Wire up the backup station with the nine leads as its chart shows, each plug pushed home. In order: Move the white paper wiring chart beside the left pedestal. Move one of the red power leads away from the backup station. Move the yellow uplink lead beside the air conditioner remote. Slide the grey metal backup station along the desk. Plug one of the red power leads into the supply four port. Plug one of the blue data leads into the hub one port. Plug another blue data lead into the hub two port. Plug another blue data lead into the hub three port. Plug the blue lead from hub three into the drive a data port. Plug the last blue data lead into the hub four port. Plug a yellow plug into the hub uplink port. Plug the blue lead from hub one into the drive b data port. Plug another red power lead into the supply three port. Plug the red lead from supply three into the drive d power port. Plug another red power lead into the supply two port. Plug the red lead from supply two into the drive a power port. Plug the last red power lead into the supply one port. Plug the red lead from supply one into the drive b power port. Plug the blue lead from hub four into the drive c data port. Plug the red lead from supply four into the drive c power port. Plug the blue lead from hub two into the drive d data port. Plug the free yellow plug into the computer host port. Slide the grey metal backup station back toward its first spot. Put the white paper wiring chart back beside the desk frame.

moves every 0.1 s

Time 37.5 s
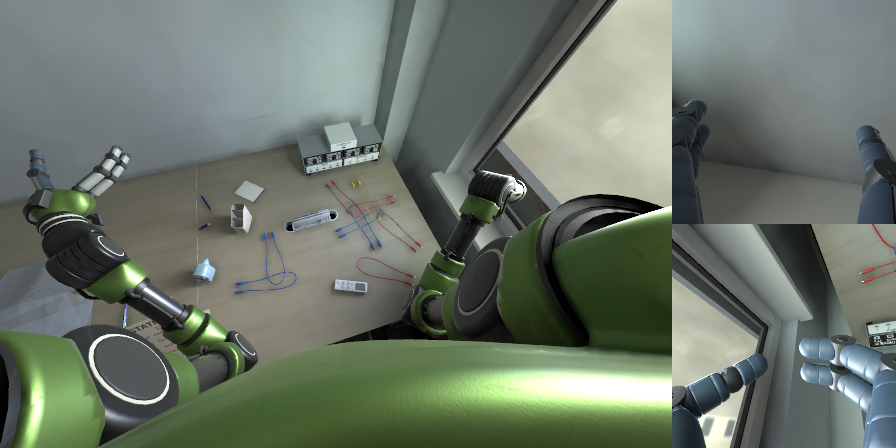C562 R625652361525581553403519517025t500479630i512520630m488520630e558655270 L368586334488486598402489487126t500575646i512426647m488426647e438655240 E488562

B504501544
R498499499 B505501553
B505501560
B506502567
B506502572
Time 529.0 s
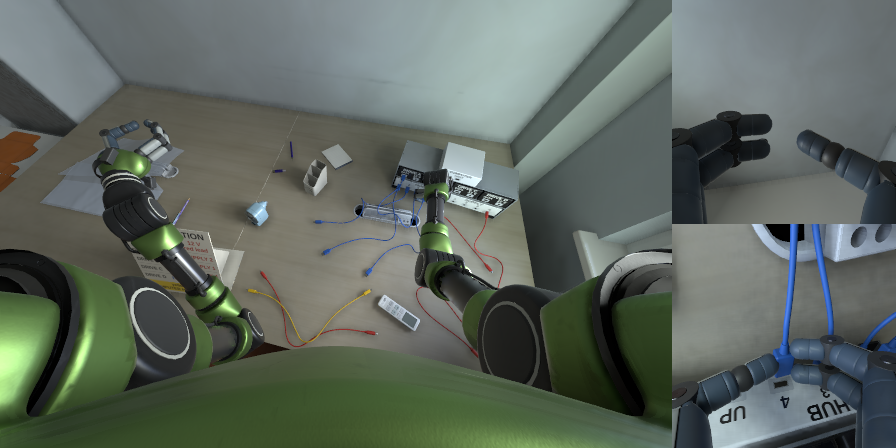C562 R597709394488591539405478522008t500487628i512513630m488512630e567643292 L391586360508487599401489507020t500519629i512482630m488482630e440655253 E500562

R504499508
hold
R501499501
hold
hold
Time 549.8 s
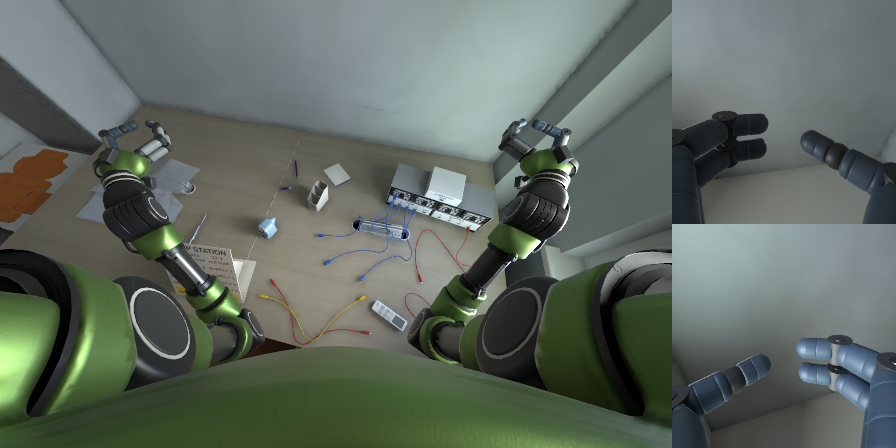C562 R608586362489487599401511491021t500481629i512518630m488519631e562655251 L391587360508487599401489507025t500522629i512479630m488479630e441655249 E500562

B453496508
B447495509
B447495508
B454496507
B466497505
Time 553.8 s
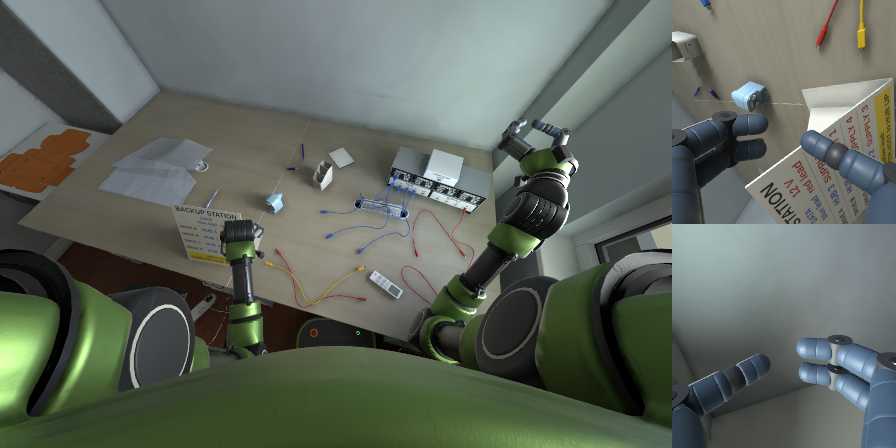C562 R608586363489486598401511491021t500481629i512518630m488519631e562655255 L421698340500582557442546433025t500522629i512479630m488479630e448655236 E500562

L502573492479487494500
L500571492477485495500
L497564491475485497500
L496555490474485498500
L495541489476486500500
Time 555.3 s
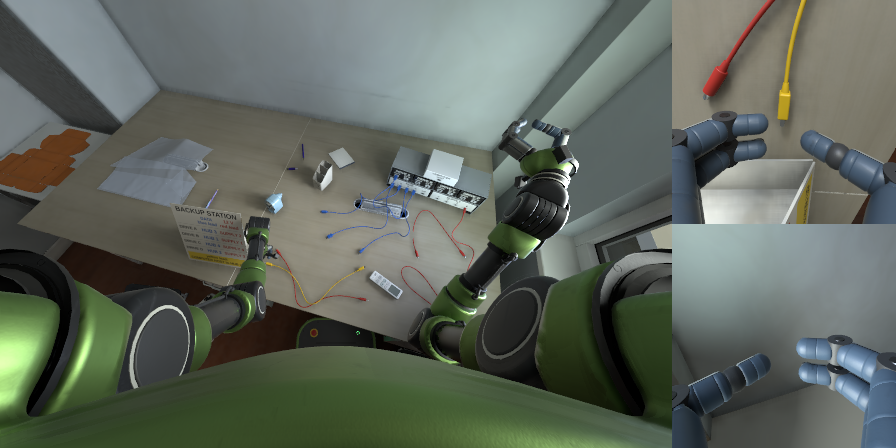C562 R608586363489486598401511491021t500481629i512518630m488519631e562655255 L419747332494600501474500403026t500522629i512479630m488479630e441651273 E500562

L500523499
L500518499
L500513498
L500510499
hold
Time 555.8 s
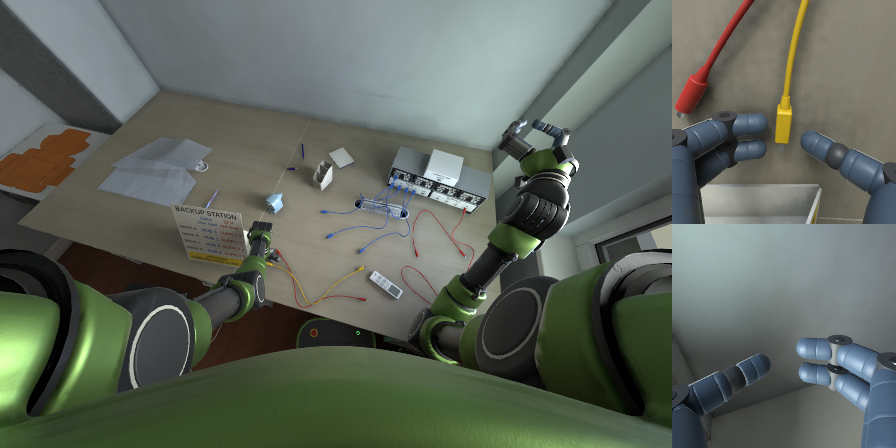C562 R608586363489486598401511491021t500481629i512518630m488519631e562655255 L419756331494600501474500403026t500522629i512479630m488479630e440649279 E500562

L500502499
hold
hold
Lt500496500i500505500m500505500
hold
Lt500496500
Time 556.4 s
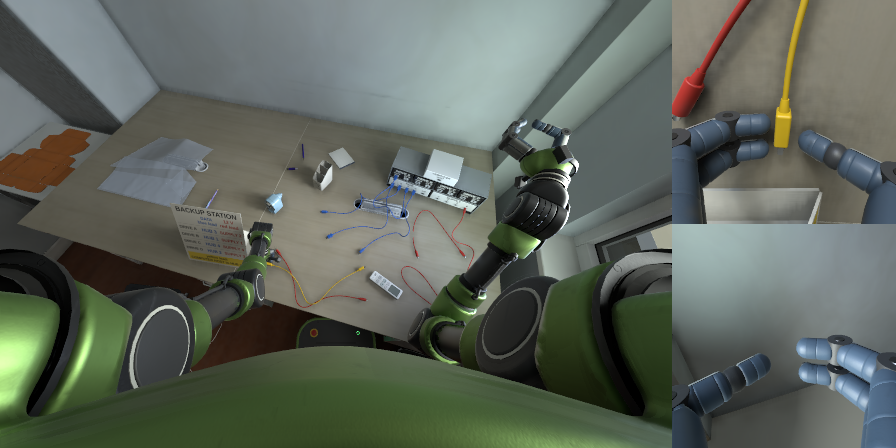C562 R608586363489486598401511491021t500481629i512518630m488519631e562655255 L419756331494600501474500403020t500519629i512482630m488482630e440649280 E500562

Lt500496500i500505500m500505500
Lt500496500i500505500m500505500
Lt500496501m500505500
Lt500496501i500505500m500505500
Lt500496500i500505500m500505500
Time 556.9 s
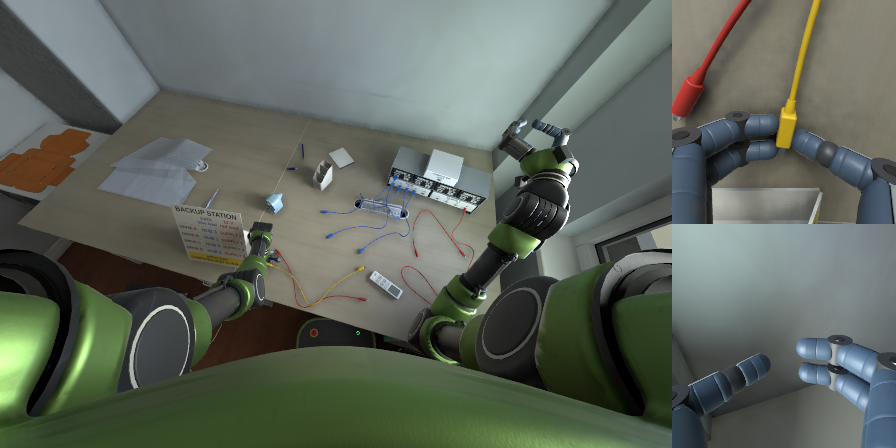C562 R608586363489486598401511491021t500481629i512518630m488519631e562655255 L419756331494600501474500403009t500514629i512488630m488488630e440649279 E500562

Lt500501500i500499500m500505500
Lt500499499i500501499m500500499
Lt500496498i500503498m500501498
Lt500493497i500505498m500502498
Lt500494497i500505498m500503498
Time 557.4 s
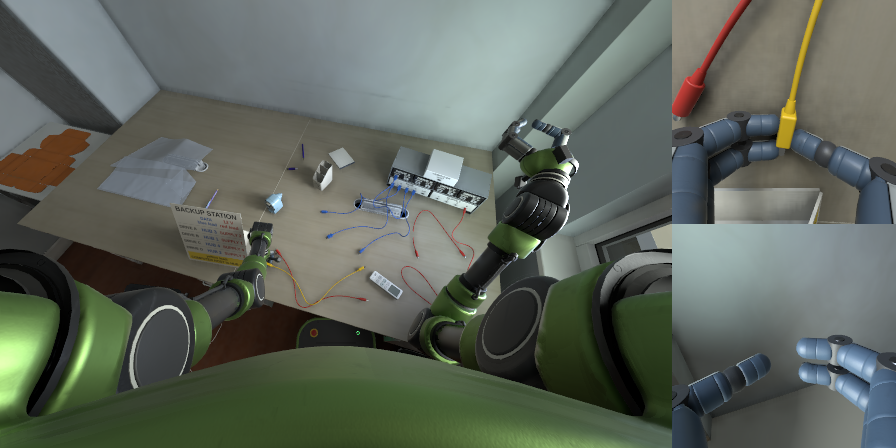C562 R608586363489486598401511491021t500481629i512518630m488519631e562655255 L419756331494600501474500403006t500512629i512489631m488490630e440649279 E500562

Lm500504498
Li500505497
hold
hold
Rt500498500i500502500m500502500 L499493500
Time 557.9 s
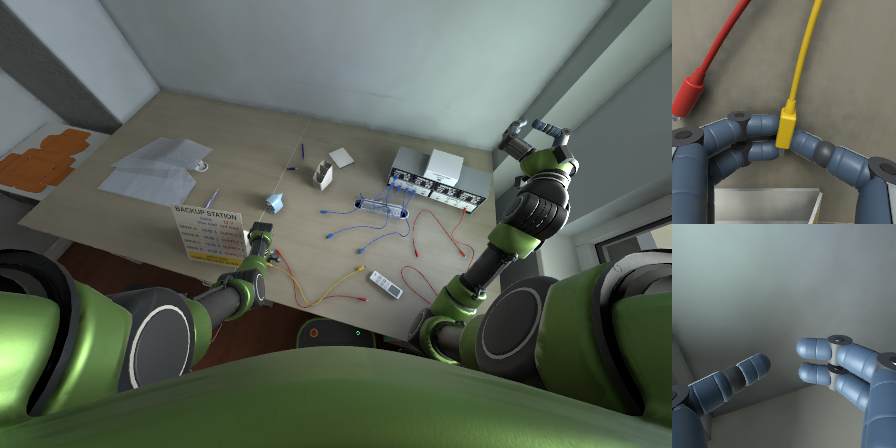C562 R608586363489486598401511491021t500481629i512518630m488519631e562655255 L419756331494600501474500403005t500512629i512489630m488490630e440649279 E500562

L499484500501500500500
Rt500498500 L500472500
L501462499503500498500
L502453498507500495500
L504448496513500491500
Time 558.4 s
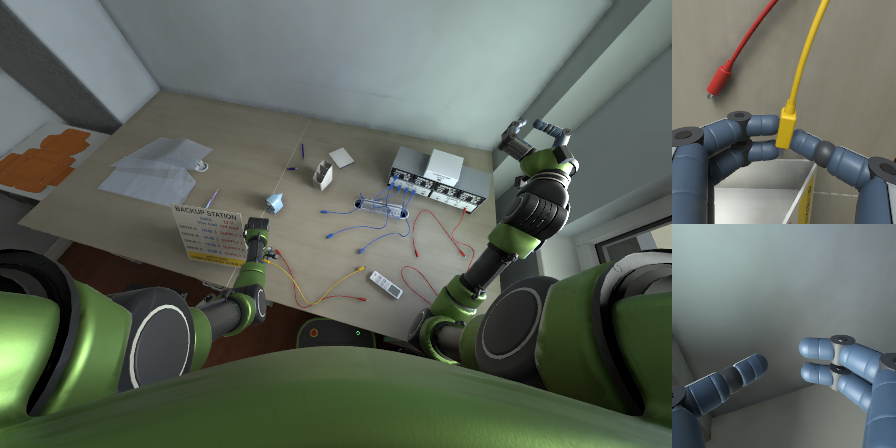C562 R608586363489486598401511491025t500479629i512520631m488521631e562655254 L419746332496600504474503403005t500512629i512489630m488490630e441653268 E500562

L507444495519501486500
L510441495525503483500
L513436495528505481500
L515432496530508480500
L517430497530511481500
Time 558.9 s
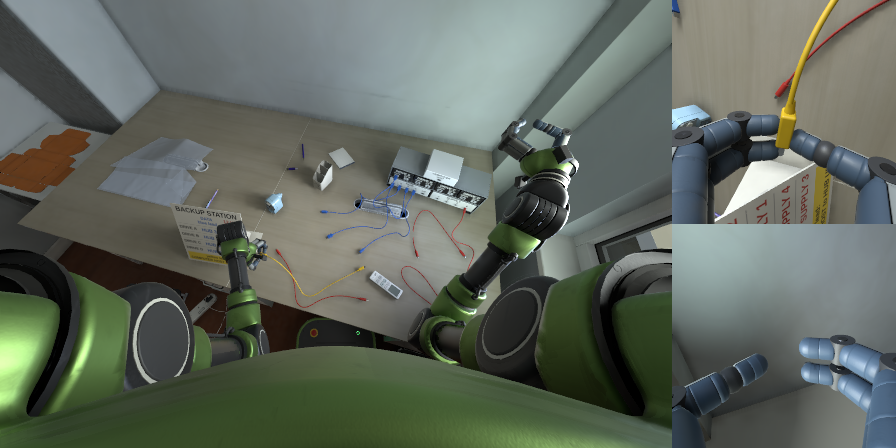C562 R608586363489486598401511491025t500479630i512520631m488521631e562655255 L425716331522589540476545414005t500512629i512489630m488490630e447656243 E500562

L520430497530513483500
L524431496530515485500
L527432496530517487500
L531435496529520489500
L535437497529522490500
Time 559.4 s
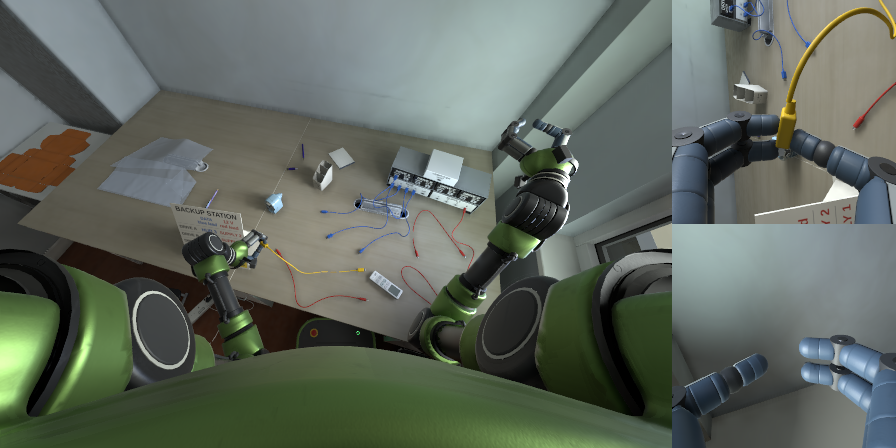C562 R608586363489486598401511491025t500479629i512520631m488521631e562655255 L436685331552556565473582450005t500512629i512489630m488490630e455654230 E500562

L538440498529524491500
L540443498529525492500
L540445498529527493500
L540447498529528494500
L541448498529528495500
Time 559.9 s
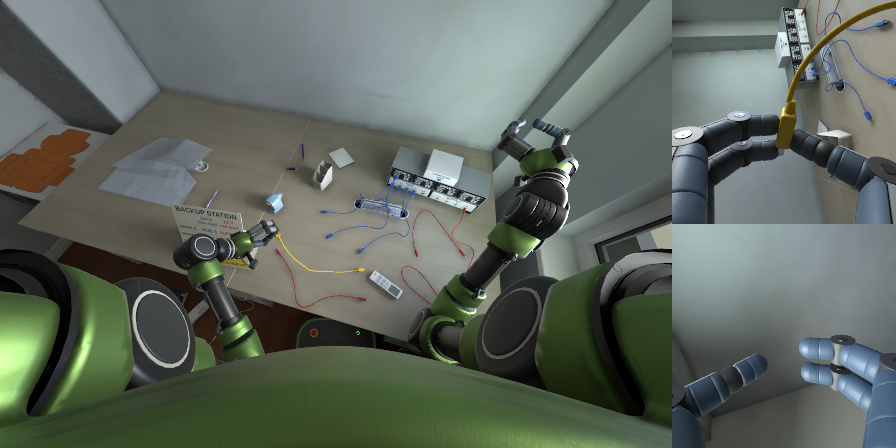C562 R608586363489486598401511491025t500479630i512520631m488521631e562655255 L455658330581522555473596502005t500512629i512489630m488490630e456653228 E500562

L542449498529529495500
L543450498529530495500
L544451499529531495500
L544452500530531494500
L544451500530532493500
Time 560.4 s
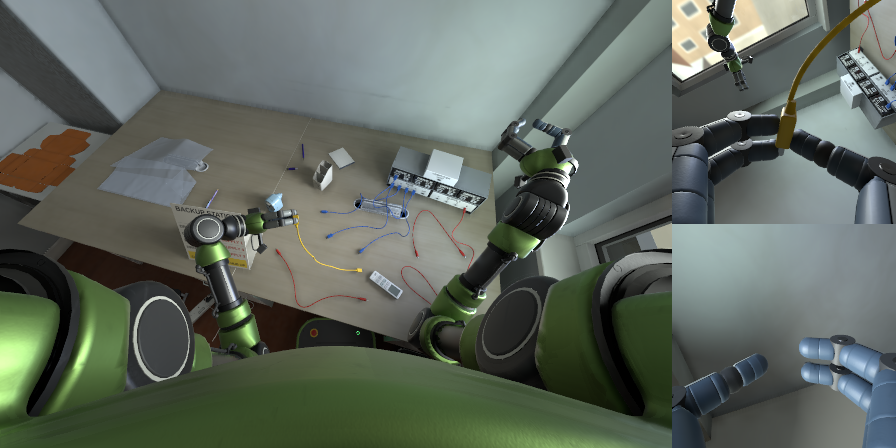C562 R608586363489486598401511491025t500479629i512520631m488521631e562655255 L476635329599499516492585553005t500512629i512489630m488490630e449655237 E500562

L543450500531532492500
R498498499500499501500 L542448500531531491500
R490491500500493504500 L542447500531531490500
R479483502500485508500 L542445500531530488500
R465476504499476510500 L543443500530530485500
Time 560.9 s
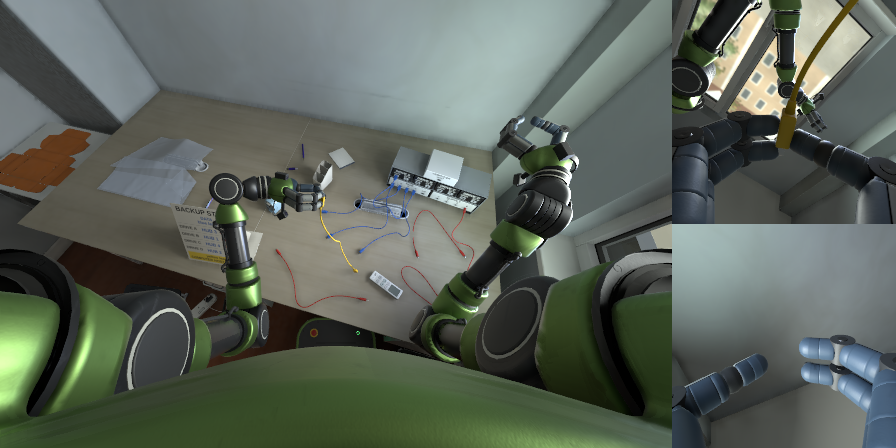C562 R606585363485486598401508486025t500479630i512520631m488521631e564655257 L493614328595491469531553579005t500512629i512489630m488490630e444654262 E500562

R452473504497470509500 L543441500528530483500
R440473501496464506500 L543438500526529482500
R433474498496460503500 L541437500524527481500
R431477493496458499500 L536435500519523482500
R431480488496457497500 L530435501515518485500
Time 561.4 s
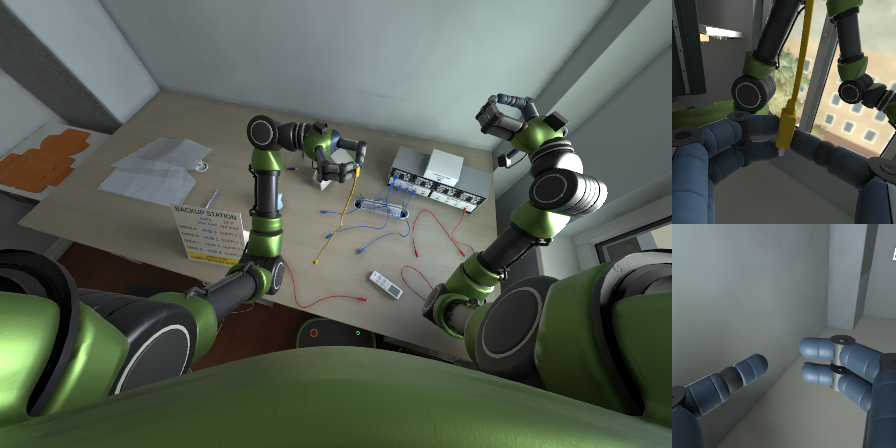C562 R581573364441487580420496440025t500478630i512520631m488521631e573651271 L512587328568492427574506567005t500512629i512489630m488490630e453643292 E500562

R434483483497457495500 L523437502514512490500
R438485480498457494500 L518440502514508493500
R444486477499457494500 L515447502514505495500
R449486476500457494500 L514456502511503496500
R455487475500457495500 L513473501506502498500
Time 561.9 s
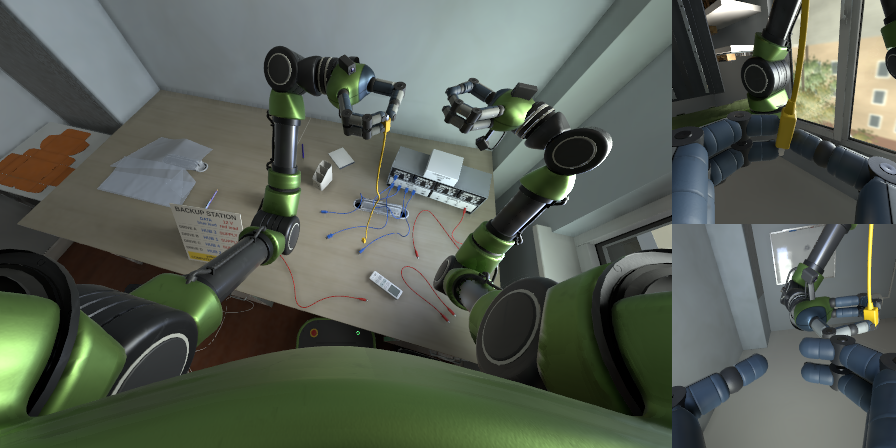C562 R553567355404495527473497404025t500478630i512520631m488521631e580643287 L521561329553502415584482552005t500512629i512489630m488490630e463625312 E500562

R461488476501457496500 L510488501501502499500
R467488478501459497500 L505497502499501500500
R471488481501461499500 L500499503498500500500
R477489484500466500500 L496499504499499500500
R482491488499473501500 L494499503499498500500
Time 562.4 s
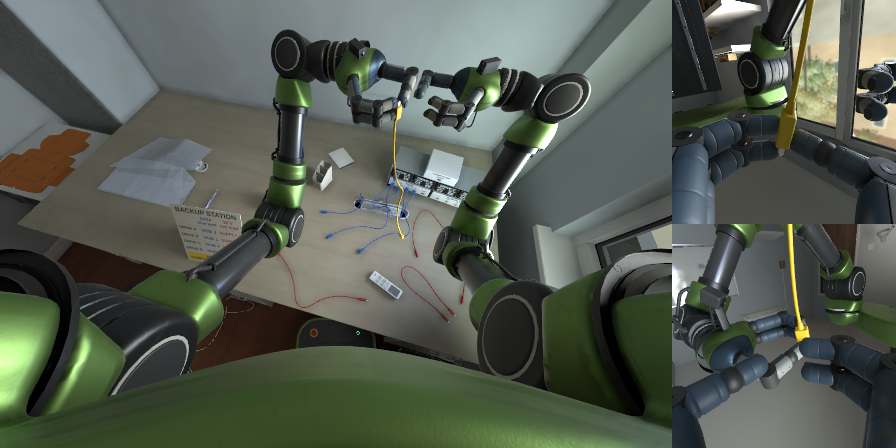C562 R536562343409499460540498409025t500478630i512520631m488521631e577633304 L525556331552503414584480550005t500512629i512489630m488490630e465622314 E500562

R489494493499483501500
hold
hold
hold
hold
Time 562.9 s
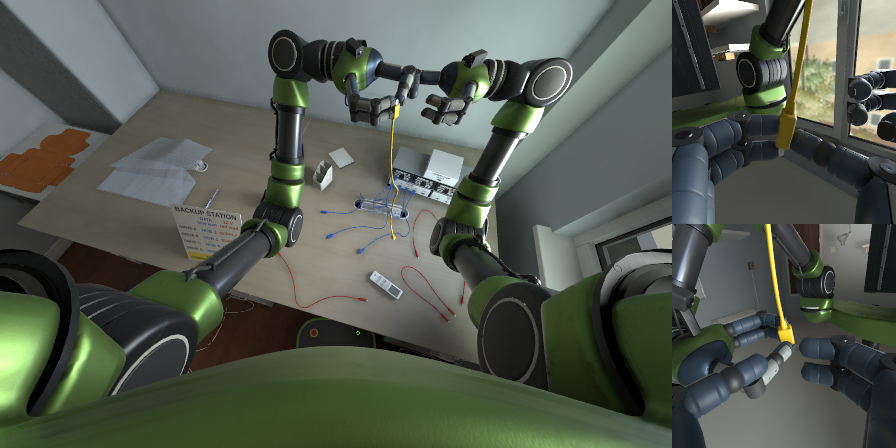C562 R534560341416498446554498416025t500478630i512520631m488521631e576630307 L524556331553503415584481551005t500512629i512489630m488490630e465622314 E500562

hold
hold
R497500499 L497500499
R497501499 L497499499
L497499499
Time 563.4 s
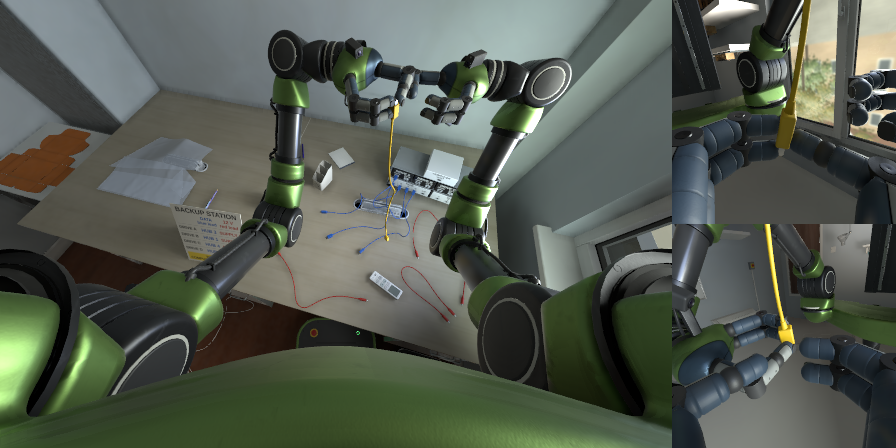C562 R534560341416498446554498416025t500478630i512520631m488521631e575630307 L524556332553503415584481551005t500512629i512489630m488490630e464622314 E500562

R498500498
hold
hold
hold
hold
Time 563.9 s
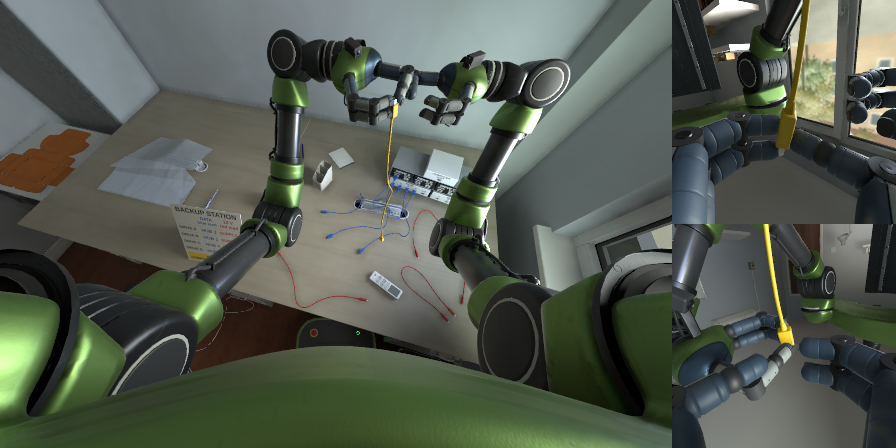C562 R534561341416498447554498416025t500478630i512520631m488521631e575631307 L524556332553503415584481551005t500512629i512489630m488490630e464622314 E500562

hold
hold
B502501500
B508506500
L498500499 B518512500
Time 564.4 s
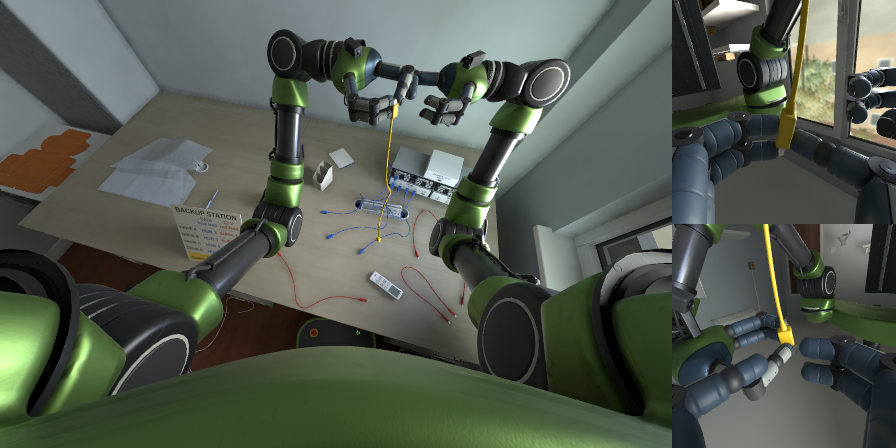C562 R534561342416498447553498416025t500478630i512520631m488521631e574631308 L524556332553503415584481551005t500512629i512489630m488490630e463622315 E500562

R495500502500500499500 B528518499
L494501505500500500500 B536523499
R495501505 L495501505 B541527499
L497500502 B545529499
B545530499
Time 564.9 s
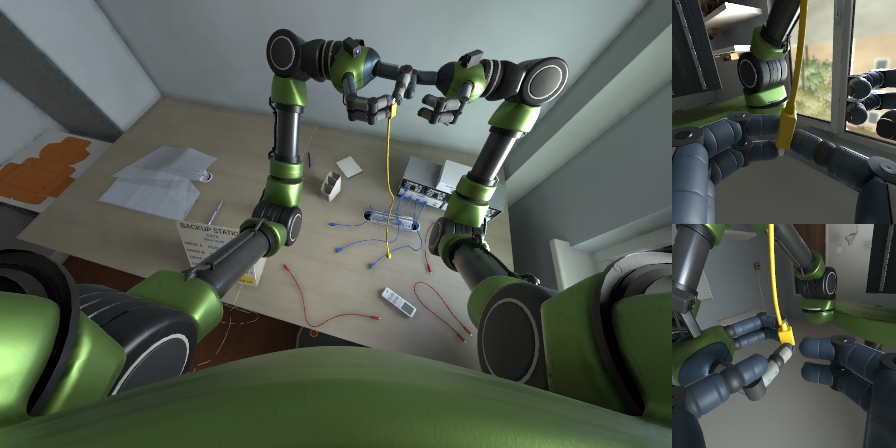C562 R533561342416498447553497416025t500478630i512520631m488521631e575630307 L523557332553503415584481551005t500512629i512489630m488490630e464622314 E500562

B543529499
B538525500
B532521500
B525516499
B518510496
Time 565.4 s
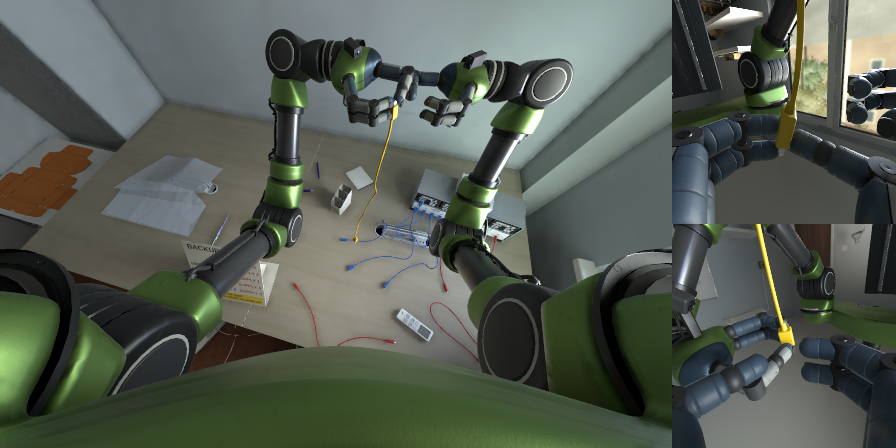C562 R533561339415498447553497416025t500478630i512520631m488521631e572631302 L523557329553503415584482551005t500512629i512489630m488490630e461623309 E500562

hold
hold
hold
hold
hold
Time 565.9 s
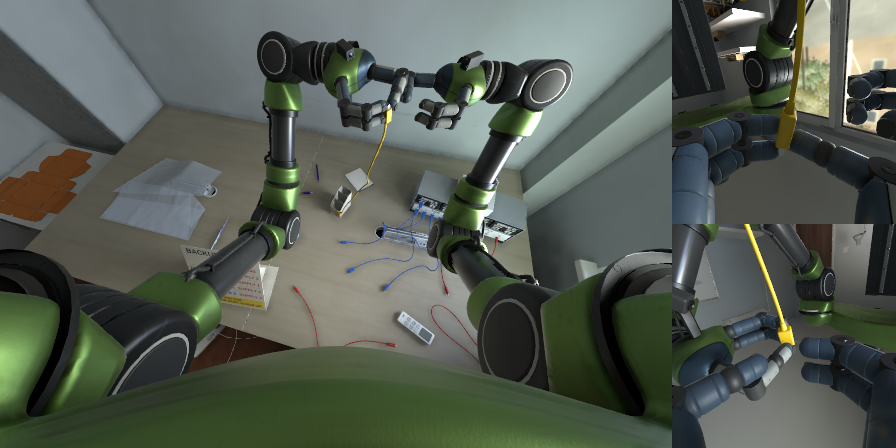C562 R530560337416499447553498416025t500478630i512520631m488521631e570631304 L520556327553504415584481551005t500512629i512489630m488490630e459624310 E500562

hold
Lt500496498i500506497m500505497
hold
hold
hold
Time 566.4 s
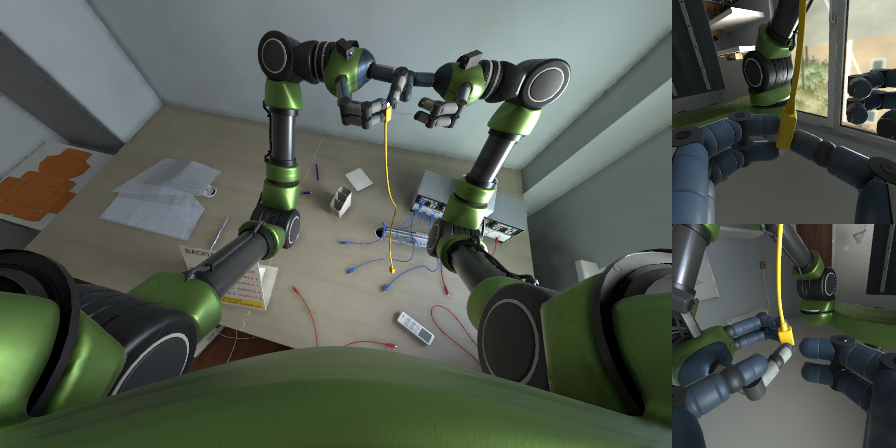C562 R530561337416498447554497416025t500478630i512520631m488521631e570631302 L520556328553503415584481551005t500512629i512489630m488491630e459624308 E500562

hold
hold
R498501499 L498501498
L498501499
hold
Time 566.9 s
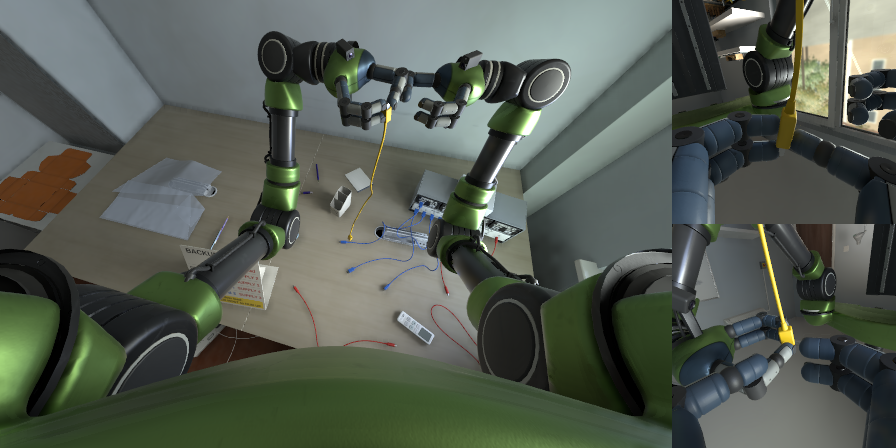C562 R530561337415498447553498416025t500478630i512520631m488521631e570631303 L520556327553503415584481551005t500512629i512489630m488491630e459624309 E500562

hold
R498502497 L498503497
R498507497e505505502 L498508497e506501505
R498515498e505512502 L498515498e506508505
R498522499e505518503 L498521499e506514506
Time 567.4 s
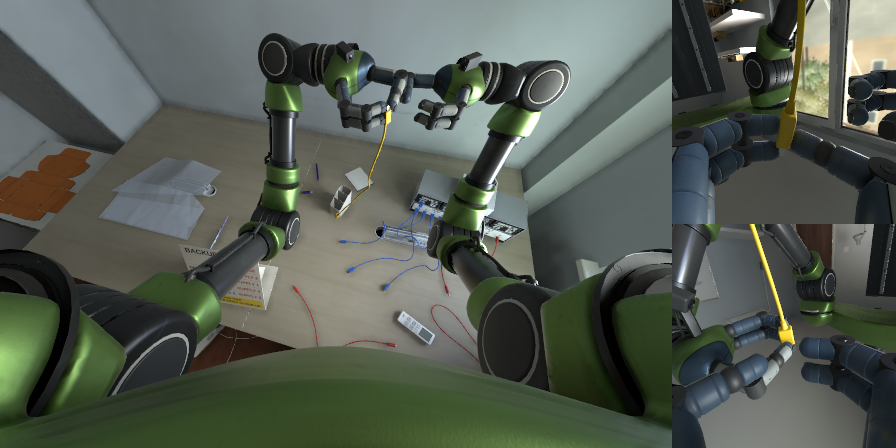C562 R530561337415498447553498416025t500478630i512520631m488521631e570631303 L520557327553503415584481551005t500512629i512489630m488491630e459624309 E500562

R498527499e505522501 L498526500e506518504
R498530499e504525499 L498530499e506521502
R498528498e504524500 L498529498e506520503
R498527498e504523501 L498527497e506520503
R498526498e505522501 L498526497e506519504
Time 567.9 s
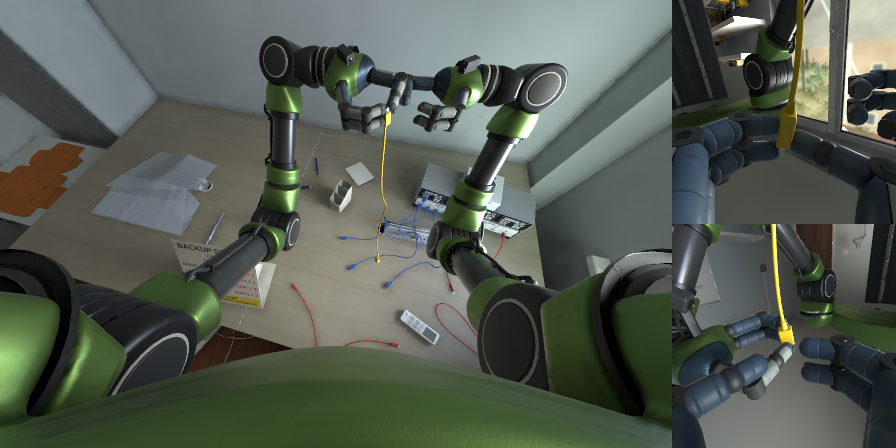C562 R530562337415498447553498416025t500478630i512520631m488521631e570632302 L520558327553503415584481551005t500512629i512489630m488491630e459625308 E500562

R498525498e505521502 L498524498e506517505
R498524498e505521502 L498524499e506517505
R498523499e505521503 L498523499e506517506
R498525499e505522502 L498526499e506519505
R498525498e505522502 L498526498e506519504
